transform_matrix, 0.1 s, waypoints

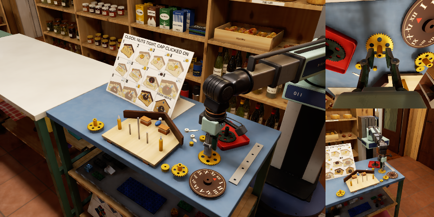R 671 -214 44, 0 0 -100, 100 0 0, 28. Base. Camera 1303 66 621, -67 -52 -53, -61 79 0
matrix: 0.002 1.000 0.003 0.671 1.000 -0.002 0.001 -0.214 0.001 0.003 -1.000 0.044; gripper: 0.028
base: 0.000 0.000 0.000

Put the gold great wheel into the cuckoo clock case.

matrix: 0.003 1.000 0.003 0.670 1.000 -0.003 0.000 -0.214 0.000 0.003 -1.000 0.045; gripper: 0.009
